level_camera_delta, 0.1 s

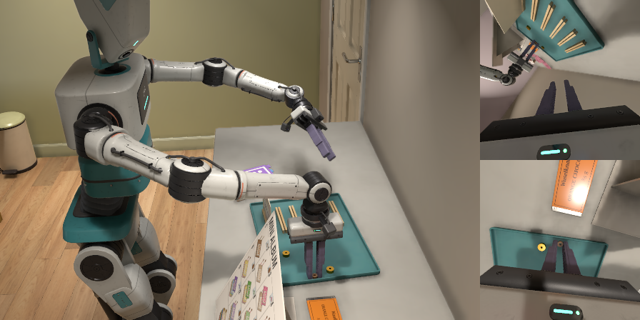R 139 924 1045, 0 100 0, -99 0 -12, 14. L 223 774 1399, 31 38 -87, 59 64 49, 22. Base. Camera 1761, -3 49 87, 100 6 0

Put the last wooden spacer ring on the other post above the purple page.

R500499500500500500486 L500500500 B500500500
